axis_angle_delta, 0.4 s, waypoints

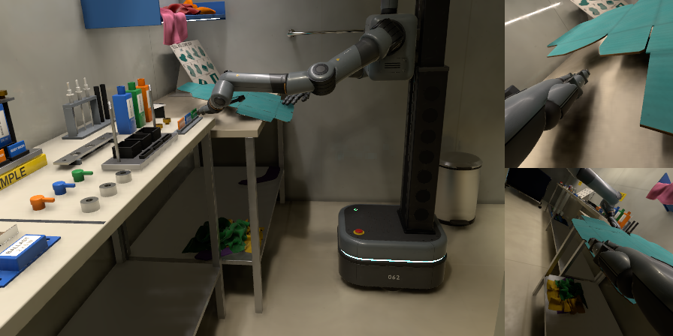R 410 -149 744, 11 34 -94, 48 80 34, 28, tips 58 103 74, 33 142 96, 6 153 101, -22 144 97. L 741 251 767, 11 -25 -96, -70 67 -25, 28, tips 58 -103 74, 33 -143 96, 6 -153 102, -22 -144 97. Base. Camera 285 1884 1187, 17 -93 -33, -99 -16 -5

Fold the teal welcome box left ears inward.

right position: 0.1 0.0 1.6; rotation: -0.53 0.84 0.13 0.4; gripper: 2.8; thumb: 0.0 0.1 0.0; index: 0.0 -0.1 0.1; middle: 0.0 -0.1 0.0; ring: 0.0 -0.3 0.3
left position: 2.6 -2.9 -0.1; rotation: 0.25 -0.58 -0.78 4.1; gripper: 2.7; thumb: 0.0 0.0 0.0; middle: 0.0 0.0 0.0; ring: 0.0 0.0 0.0
base: 0.0 0.0 0.0
